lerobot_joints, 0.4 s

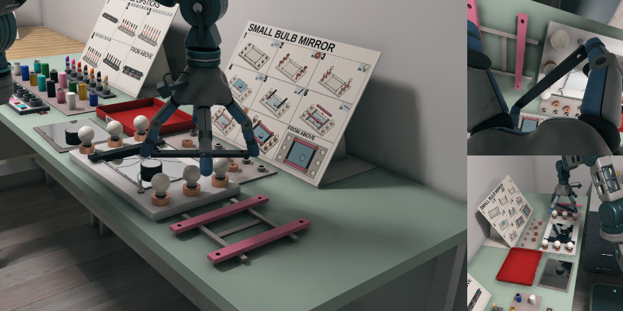R joints -22 70 32 92 1 56 -108, 494 -260 108, -1 0 -100, 52 85 0, 160, tips 0 -126 136, 99 0 154, 0 127 135, -97 0 154. Torso joints 589. Camera -69 -1047 501, 58 72 -38, 79 -62 4
{"j1.pos": -21.7, "j2.pos": 70.2, "j3.pos": 32.2, "j4.pos": 92.4, "j5.pos": 0.6, "j6.pos": 55.5, "j7.pos": -107.6, "grip.pos": 100, "thumb_x.pos": 0.0, "thumb_y.pos": -126.1, "thumb_z.pos": 135.6, "index_x.pos": 98.9, "index_y.pos": 0.0, "index_z.pos": 153.9, "middle_x.pos": 0.0, "middle_y.pos": 127.3, "middle_z.pos": 134.8, "ring_x.pos": -97.1, "ring_y.pos": 0.0, "ring_z.pos": 154.5, "t1.pos": 589.0}

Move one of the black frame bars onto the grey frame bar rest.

{"j1.pos": -9.8, "j2.pos": 62.4, "j3.pos": 42.7, "j4.pos": 75.2, "j5.pos": 0.3, "j6.pos": 62.1, "j7.pos": -72.5, "grip.pos": 100, "thumb_x.pos": 0.0, "thumb_y.pos": -126.0, "thumb_z.pos": 135.5, "index_x.pos": 90.9, "index_y.pos": 0.0, "index_z.pos": 157.8, "middle_x.pos": 0.0, "middle_y.pos": 127.1, "middle_z.pos": 134.9, "ring_x.pos": -88.2, "ring_y.pos": 0.0, "ring_z.pos": 157.8, "t1.pos": 588.7}
